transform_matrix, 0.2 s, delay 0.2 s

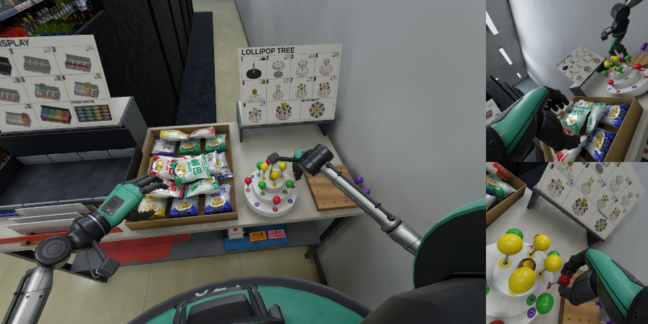R 441 -288 110, -2 -6 -100, 93 -36 0, 18, tips 14 30 124, 24 63 125, 6 63 125, -10 43 56, -22 42 51. L 387 161 187, 43 -36 -82, -62 54 -57, 64, tips 15 -7 124, 21 -86 125, 4 -86 125, -12 -87 121, -27 -89 109. Base. Camera 77 -16 676, 62 -13 -77, -21 -98 0
right matrix: 0.358 0.933 -0.024 0.441 0.932 -0.359 -0.059 -0.288 -0.063 -0.001 -0.998 0.110; gripper: 0.018; thumb: 0.014 0.030 0.124; index: 0.024 0.063 0.125; middle: 0.006 0.063 0.125; ring: -0.010 0.043 0.056; little: -0.022 0.042 0.051
left matrix: -0.650 -0.623 0.435 0.387 -0.760 0.541 -0.361 0.161 -0.010 -0.565 -0.825 0.187; gripper: 0.064; thumb: 0.015 -0.007 0.124; index: 0.021 -0.086 0.125; middle: 0.004 -0.086 0.125; ring: -0.012 -0.087 0.121; little: -0.027 -0.089 0.109
base: 0.000 0.000 0.000

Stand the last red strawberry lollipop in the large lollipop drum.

right matrix: 0.358 0.933 -0.023 0.440 0.932 -0.359 -0.058 -0.288 -0.063 -0.001 -0.998 0.103; gripper: 0.003; thumb: 0.015 0.043 0.120; index: 0.023 0.057 0.123; middle: 0.006 0.058 0.123; ring: -0.010 0.044 0.055
left matrix: -0.650 -0.623 0.435 0.387 -0.760 0.541 -0.362 0.161 -0.010 -0.565 -0.825 0.187; gripper: 0.063; thumb: 0.016 -0.008 0.124; index: 0.021 -0.087 0.125; middle: 0.003 -0.086 0.125
